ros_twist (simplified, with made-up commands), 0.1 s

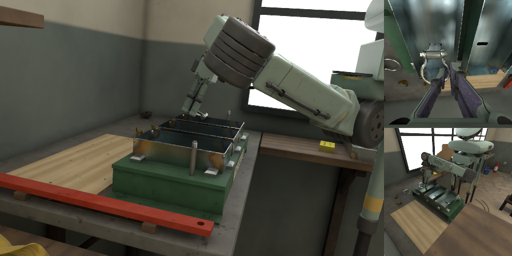R 641 -89 143, 32 10 -94, -2 100 10, 9. Base. Camera 405 762 289, 25 -94 -23, -96 -28 9

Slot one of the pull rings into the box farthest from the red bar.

twist: {linear: {x: 0.021, y: 0.003, z: -0.088}, angular: {x: -0.02, y: 0.69, z: 0.00}}
gripper: {position: 0.000}
cmd_vel: {linear: {x: 0.000, y: 0.000}, angular: {z: 0.00}}
